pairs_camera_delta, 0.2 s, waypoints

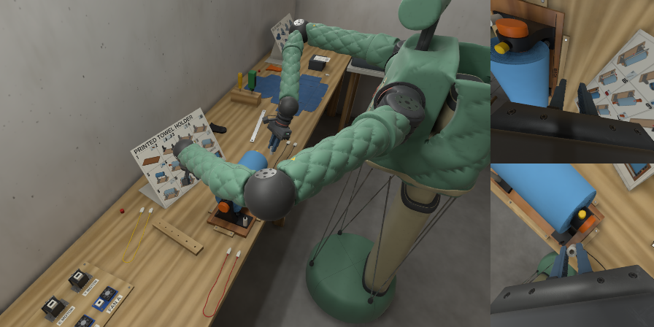R 124 -73 1462, -29 82 50, -51 -57 64, 17. L -179 60 1303, 15 49 86, -90 -28 32, 23. Base. Camera 1098, -1 -75 -67

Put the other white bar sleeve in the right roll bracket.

R: position x=+8 y=+30 z=-15 rotation rx=+0.1 ry=-2.2 rz=-2.0 grip=-5 | L: position x=+0 y=+0 z=+0 | base forward=+0 left=+0 turn_left=+0.0
